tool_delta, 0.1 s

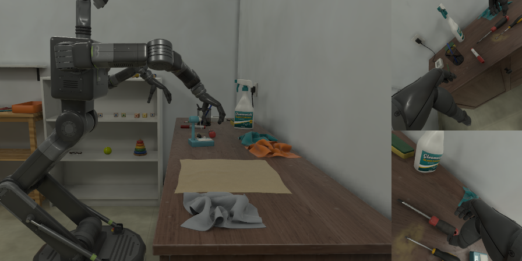R 81 231 1489, 0 100 0, 100 0 3, 53, tips 15 13 125, 21 81 126, 4 81 126, -12 82 122, -27 81 110. L -209 172 1823, 0 100 0, -100 0 -4, 96, tips 15 12 123, 21 -106 124, 4 -106 125, -13 -107 122, -28 -104 102. Base. Camera 1108, 0 18 98, 100 -1 0

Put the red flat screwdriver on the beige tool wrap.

R500501508499500500502t500499500i500500501m500500500r500500500l500502499 L500500500 B500500500
